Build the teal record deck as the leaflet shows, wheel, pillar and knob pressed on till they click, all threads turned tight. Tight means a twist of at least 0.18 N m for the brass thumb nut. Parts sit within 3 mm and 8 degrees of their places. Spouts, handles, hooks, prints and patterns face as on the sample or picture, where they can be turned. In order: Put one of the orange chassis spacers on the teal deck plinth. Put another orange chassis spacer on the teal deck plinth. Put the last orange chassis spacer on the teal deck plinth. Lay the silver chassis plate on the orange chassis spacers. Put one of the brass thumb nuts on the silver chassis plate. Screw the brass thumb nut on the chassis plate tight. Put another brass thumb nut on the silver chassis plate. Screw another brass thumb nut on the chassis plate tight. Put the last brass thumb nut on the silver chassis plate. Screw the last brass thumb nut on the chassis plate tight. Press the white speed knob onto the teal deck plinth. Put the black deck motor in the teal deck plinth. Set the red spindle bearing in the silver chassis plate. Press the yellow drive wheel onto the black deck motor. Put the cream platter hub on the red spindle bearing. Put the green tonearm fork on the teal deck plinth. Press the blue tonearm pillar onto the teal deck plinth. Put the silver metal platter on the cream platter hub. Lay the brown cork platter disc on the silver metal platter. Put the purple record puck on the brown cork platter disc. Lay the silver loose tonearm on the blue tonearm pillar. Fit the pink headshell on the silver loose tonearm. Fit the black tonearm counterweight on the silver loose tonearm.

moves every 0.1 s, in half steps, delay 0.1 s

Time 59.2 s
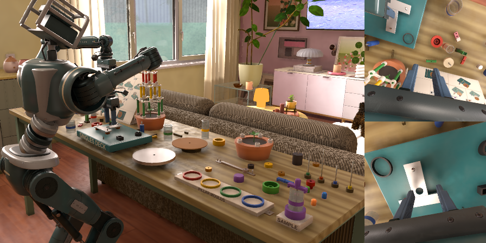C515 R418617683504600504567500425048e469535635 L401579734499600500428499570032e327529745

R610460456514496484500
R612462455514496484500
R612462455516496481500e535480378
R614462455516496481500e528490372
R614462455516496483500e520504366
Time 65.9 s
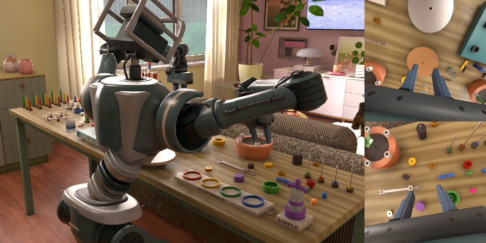C515 R575601562530590531571500429048e579541474 L500583637499600500428499570032e426533648

B501469500
B501470500
B501471500
B501473500
B501474500
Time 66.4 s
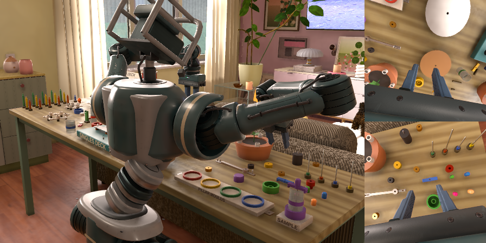C515 R586601550530590531571500429048e591541462 L511583625499600501428499570032e438533636

B501475500
B501477500
B501479500
B500481500
B500483500
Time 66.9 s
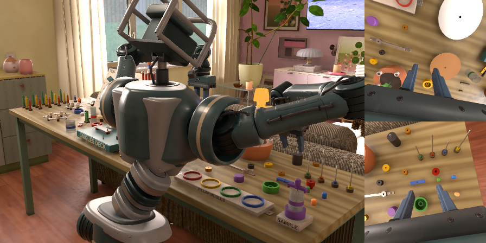C515 R595601541530590531571500429048e600541453 L520583616499600500428499570032e447533627

B501484500
B501486500
B500488500
B500490500
B500491500
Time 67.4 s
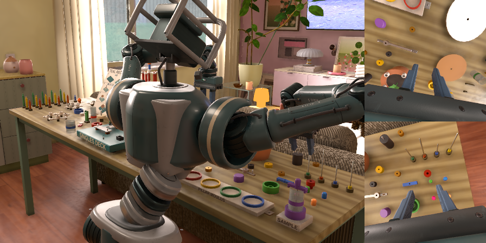C515 R600601536530590531571500429048e605541448 L525583611499600501428499570032e452533622

B500493500
B500496500
hold
hold
hold
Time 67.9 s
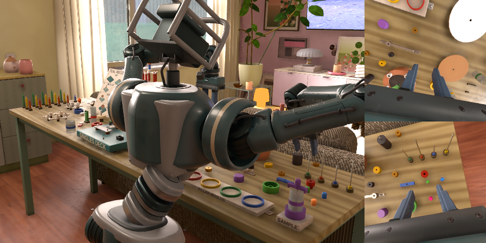C515 R602601535530590531571500429048e607541446 L527583610499600500428499570032e453533621

hold
R500492525500496500500 L520512490500500500514
R502484553500490500500 L544526478
R510482576500484500500 L564540468
R517482593500478500500 L576548461
R530488604500472500500e504492578 L587552456e594502487
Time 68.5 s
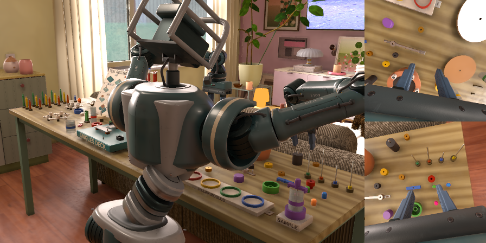C515 R603598548527590533577500436048e608537460 L537590604499600501428499570046e468534620

R544496608500468500500e504502578 L593556454e602506479
R553510604502464499500e506520575 L595558452e603516474
R558528598502464499500 L597558451499500498500e601524468
R561548589502464499500 L597556451
R562560583502462499500 L595556452
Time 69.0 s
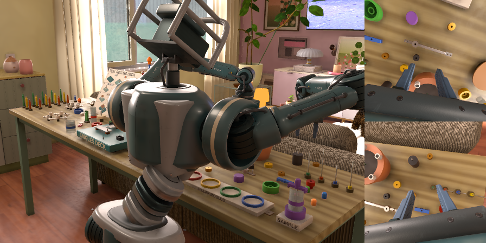C515 R616601576515591539593500464048e609544481 L563606591499600500428499570046e497539612

R564568574502464499500 L595558452
R561574571502468499500 L595558453
R556576561502472499500 L588556457
R547572551501476498500 L575556463
R532564533501484498500 L551554474
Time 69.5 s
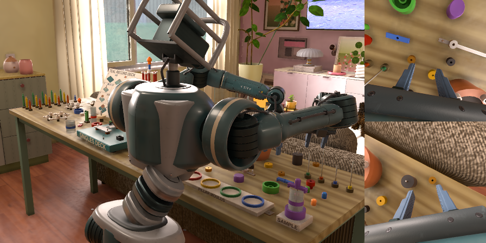C515 R632620595502590543600501494048e605564503 L588622578499600500428499570046e520553596

R517554516500490500500 L528546488501500498500
R508530506 L512526497
L502508499499500498500
hold
hold
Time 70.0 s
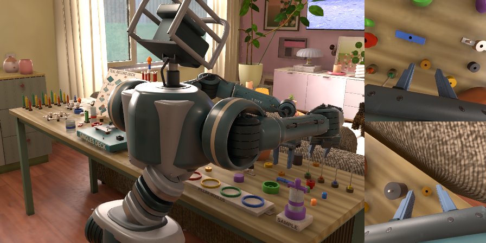C515 R635629599499590543600501501048e602570508 L594630575500600500428500570046e523558592

R501516498 L501516502
R501530498501500498500 L501530502
R501536498 L500534500
R499528498 L500528500
R500522500 L500522500e503504495
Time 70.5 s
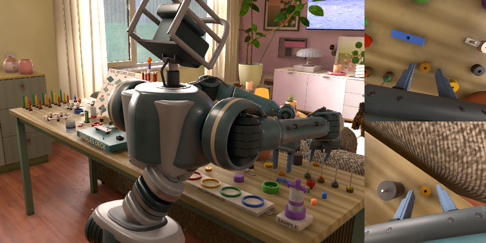C515 R635635598500590543600500501048e603573508 L594636576500600500428500570046e524561592

R500516500 L500516500e505502495
R500508500 L500508500
hold
hold
hold
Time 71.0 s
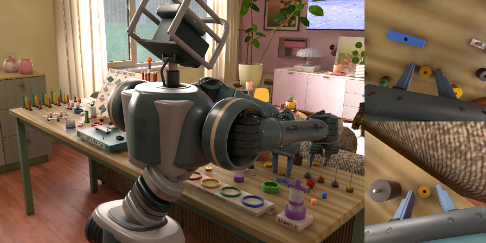C515 R635638598500590543600500501048e602574508 L593639575500600500428500570046e524562592

R498502501500500500474 L501500502500500500476
hold
L500500500
hold
hold
hold
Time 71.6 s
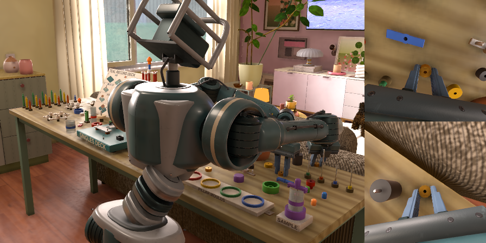C515 R635638598500590543600500501025e602574508 L594639576500600500428500570025e524562592

R500502500500500500497
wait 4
R497478497 L492476502500494500500
R492450492 L481450505500486500500
R480426481 L458434512500476500500
R464418466 L432430518500464500500
R453412457 L415430523500454500500
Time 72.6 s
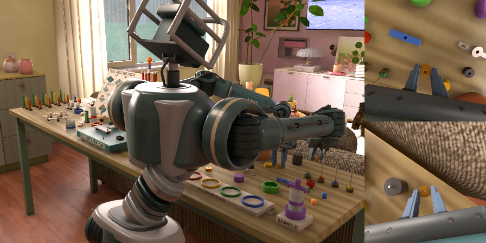C515 R632627595500590543600500501025e608564499 L587628578500600501419500559025e516550600

R445412449e520430430 L405432526499446502500
R436420441 L400432527499440502500
R429432436 L400432527501436502500
R422448432 L400432527501434502500e402436527
R418464427 L400432529498434501500e396442520
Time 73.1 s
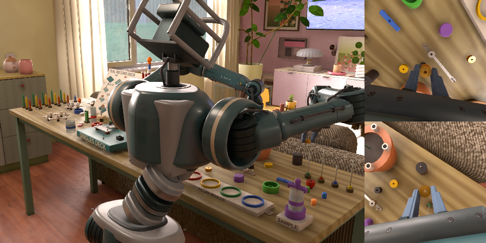C515 R615605580501590544600499500025e611548478 L561608585500600501400500508025e491532612

R413480424 L402432529498434501500e392452515
R411492425 L402432527499434502500e390460507
R415498430 L400432527501436502500
R421500439 L402432527501442502500
R436500453e495486474 L405436526499450502500
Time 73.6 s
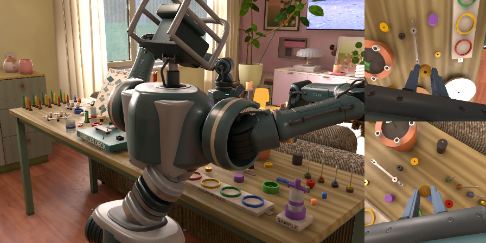C515 R591601560501590544600499500025e611544462 L533589592501600501414501449025e459522614

R452500467 L416442525499458502500
R473500485 L431454521501468502500
L450466514501478502500
L473480507
L491494505500496500500
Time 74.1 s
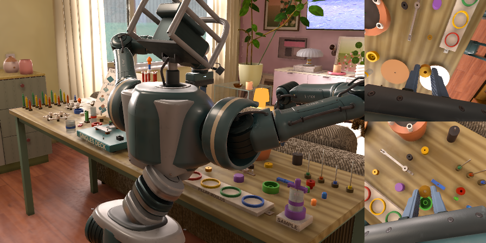C515 R582601554500590544600499500025e610542461 L515577597500600500433500425025e441523613

hold
hold
hold
B500501500
B500503500
L500500500 B499505500
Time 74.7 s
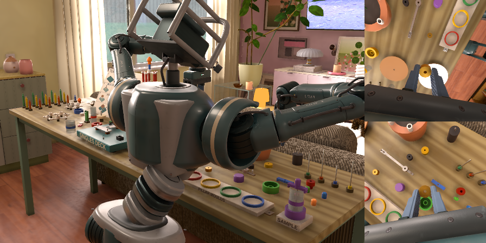C515 R582601554500590544600500500025e610542461 L514576598500600500434500425025e440524613

B498507500
B498509500
B498510500
B498512500
B498514500
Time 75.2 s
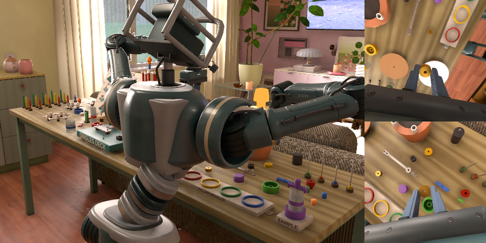C515 R578601557500590544600500500025e605542464 L510577601500600500434500425025e436524616

B498517501
B497518501
B496520500
B496521500
B496523500
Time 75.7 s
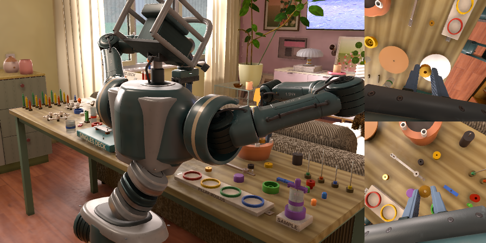C515 R569601564500590544600500501025e597542471 L501576607500600500434500425025e427524623

B496524500
B496526500
B495528501
B495529501
B495530500
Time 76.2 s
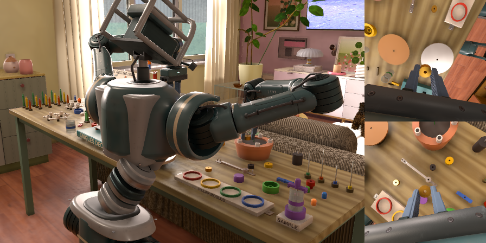C515 R557601573500590544600500501025e585542480 L489577616500600500434500425025e415524632

B494531500
B494533500
B494534501
B494535501
B494535500
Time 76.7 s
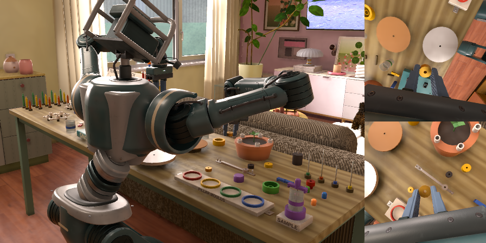C515 R542601584500590544600500501025e570542491 L473577628500600500434500424025e400524643

B494536500
B494537501
B493538501
B493539500
B493539500
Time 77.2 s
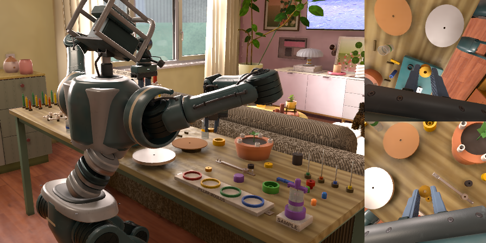C515 R525601597500590544600500501025e553542504 L456576640500600500435500424025e383524655

B493539501
B493539501
B493540500
B493540500
B493540501
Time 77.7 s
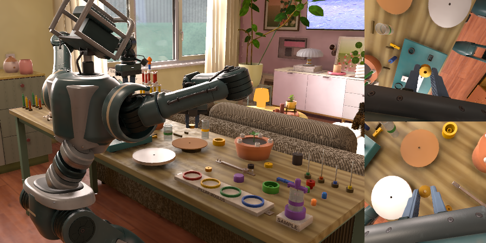C515 R507601611500590543600500501025e535542518 L438577654500600500435500424025e365524668

B493539501
B493539500
B494539500
B494539501
B493539501
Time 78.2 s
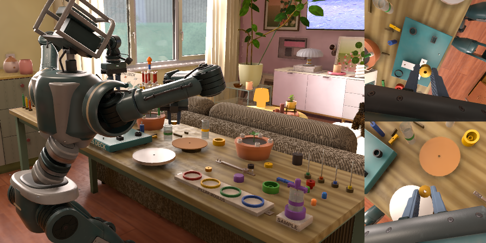C515 R489601624500590543600500501025e517542531 L420577667500600500435500424025e346524682

B493538500
B494537500
B494536501
B494535501
B494534500
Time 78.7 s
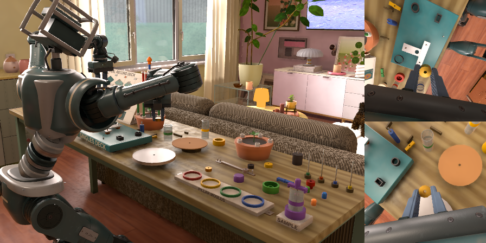C515 R472601637500590543600500502025e501542544 L403577679500600500435500424025e329524694

B494533500
B494532500
B494531501
B495530501
B495529500
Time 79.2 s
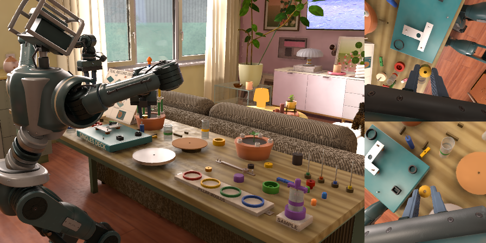C515 R457601647500590544600500502025e486542555 L388576690500600500435500424025e314524704

B495527500
B496526500
B496524500
B496522500
B496521501
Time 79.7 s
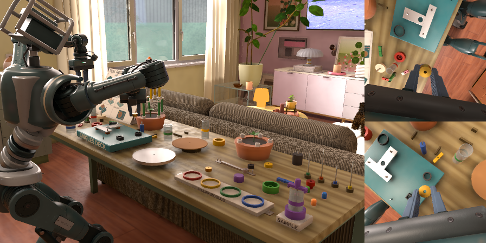C515 R445601656500590543600500502025e474542563 L377577698500600500435500424025e303524713

B497519501
B497518500
B497516500
B498514500
B498512500
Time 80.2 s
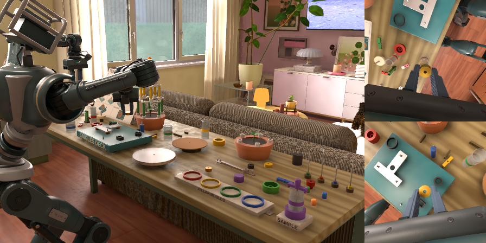C515 R437601662500590544600500502025e467542569 L368576704500600500435501424025e295524718

B498510500
B498508500
B499506500
B500504500
hold
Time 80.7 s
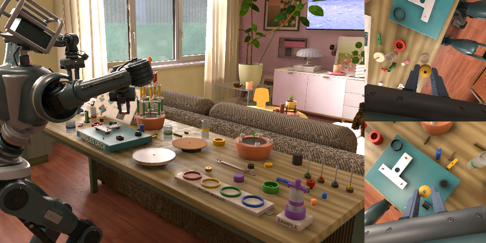C515 R434601664500590543600500502025e463542571 L365577707500600500435500424025e292524721

hold
hold
R481510507
R461520515500498500500
R442530522
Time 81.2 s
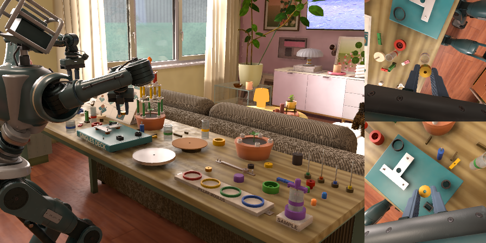C515 R430603666499590543600500503025e463542575 L365577707500600500435500424025e292524721

R430538525500496500500
R429542528
R434546524500496500500e488502578
R453546517
R475540509
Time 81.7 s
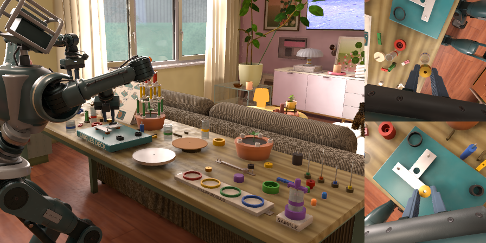C515 R413615673498590543600499506025e461543595 L365577707500600500435500424025e292523721

R490522503
hold
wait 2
R502500499
R502504499
R500508500
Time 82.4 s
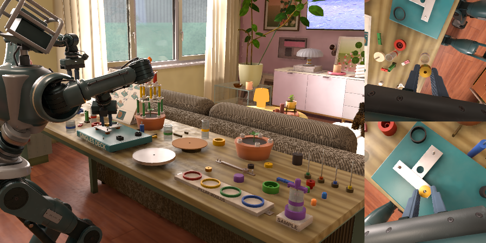C515 R412618673498590543600499506025e462545597 L365577707500600500435500424025e292524721

R500510500
R500510500
R500510500502500499500
R500510500
R500510500
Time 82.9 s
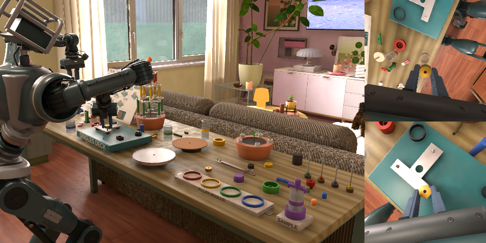C515 R412621673499590544600499506025e462547598 L365577707500600500435500424025e292524721

R500510500
R500510500
R500508500
R500500500
hold
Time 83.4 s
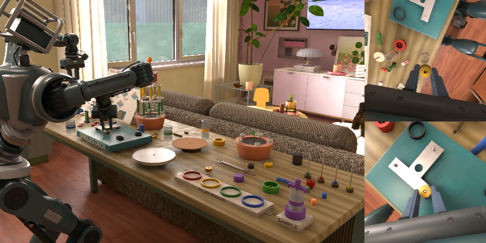C515 R412623673498590544600499506025e462548598 L365577707500600500435500424025e292524721

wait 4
R500500500500500500509
hold
hold
hold
R500500500496500501500
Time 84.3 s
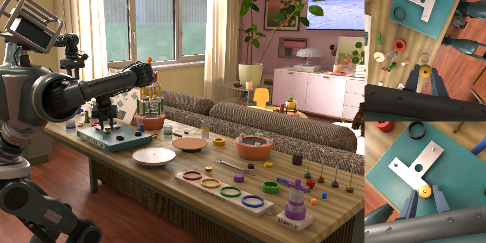C515 R412623673498590544600499506034e462548598 L365577707500600500435500424025e292524721

R502502501475500500500
R502504501452500499500
R499504502443500497500
R498502499445498496500
R497500497464488497500
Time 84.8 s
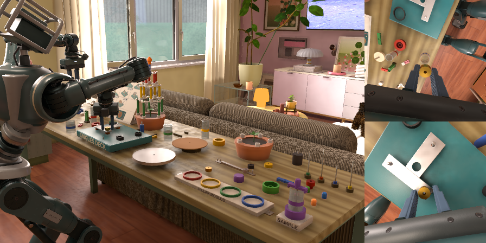C515 R412624673500599511600500506034e455545613 L365577707500600500435500424025e292524721

R498500499487474499500
R499500498498452499500
R502500499500434500500
R500500500500426500500
R500500500500428500500
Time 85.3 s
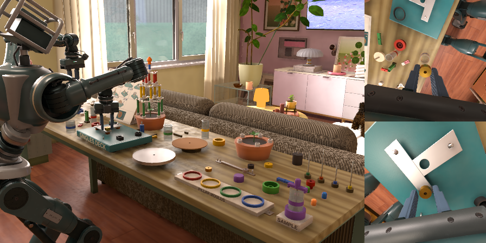C515 R412624673500600499589500546034e454547615 L365577707500600500435500424025e292524721

R500502500500454500500
R502502499500484500500
hold
R500500500
R500500500500502500489
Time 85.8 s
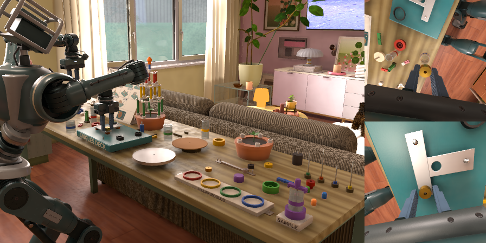C515 R412624673500600499572501569034e455548615 L365577707500600500435500424025e292524721

R500500500502512499500
R500500500502528499500
R500500500502560499500e498488499
R500500500500590500500
R500500500500604500497
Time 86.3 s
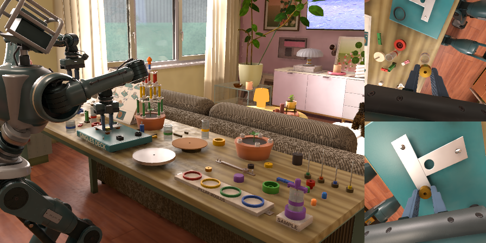C515 R412624673500600500595500531025e454546615 L365576707500600500435500424025e292524721

R502500499500608500500e492480502
R502500499500608500500
R502500501499608498500
R502500501499608498500
R502500499500608500500
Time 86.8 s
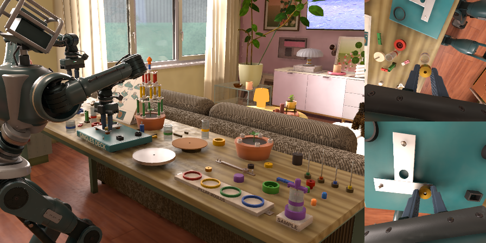C515 R411624673500600500576500435025e452542616 L365577707500600500435500424025e292523721

R502500499500608500500e490478501
R504500499499608498500
R504500499499608498500
R504500499499608498500
R504500499498608501500
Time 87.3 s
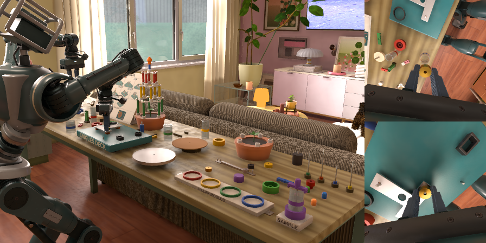C515 R411624673500600500483501401025e449536617 L365577707500600500435500424025e292524721

R503500497498602501500e483474505
R503500497499566498500
R503500497499524498500
hold
hold
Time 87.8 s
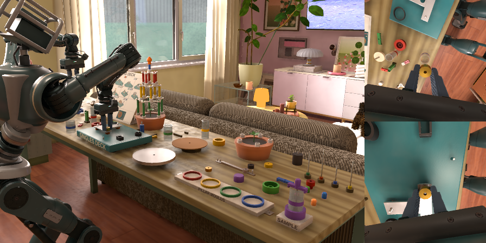C515 R411624673500600501438501422025e447533617 L365577707500600500435500424025e292523721

R500500500500500500500
hold
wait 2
R501500498498486499509
R501498498498466499500
R502498499500432500500
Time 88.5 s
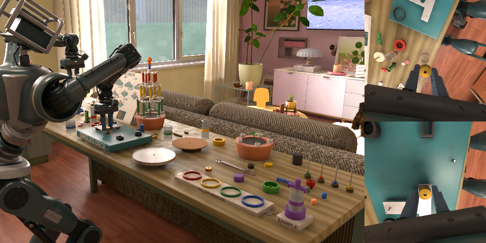C515 R412624673501600500448500415034e447533617 L365577707500600500435500424025e292523721

R500500500500402500500
R500500500500390500500
R500500500500386500500
R500500500500386500500
R500500500500386500500e510516497
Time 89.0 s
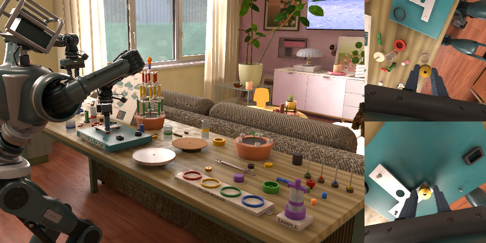C515 R412624673501600500545499411034e451540616 L365577707500600500435500424025e292523721

R500500500500386500500
R500500500500386500500
R500502500500386500500
R500500500501386502500
R500500500500386500500e505512496
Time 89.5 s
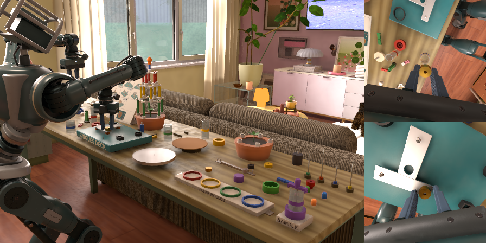C515 R412624673500600500600500499034e454545615 L365577707500600500435500424025e292523721

R500500500500386500500
R500500500500386500500
R500500500500386500500
R500500500500386500500e504510499
R500500500500386500500
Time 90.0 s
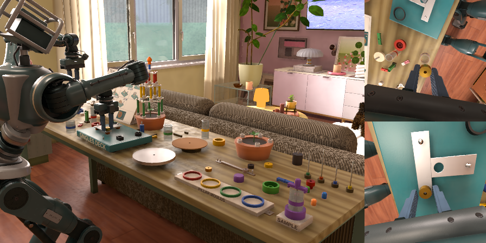C515 R412624673501600500547500588034e455549615 L365576707500600500435500424025e292523721

R500500500500386500500
R500502500500386500500
R500500500500386500500e502508499
R500500500500386500500
R500500500500386500500
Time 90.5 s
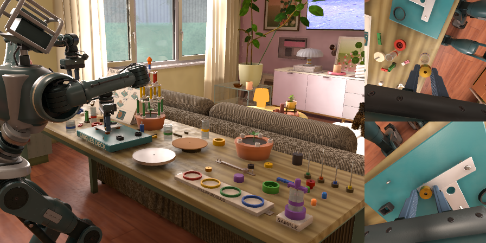C515 R412624673500600500443500582034e456552614 L365577707500600500435500424025e292523721

R500500500498386501500
R500500500498386501500e501506502
R500500500500386500500
R500500500500386500500
R500500500500394500500
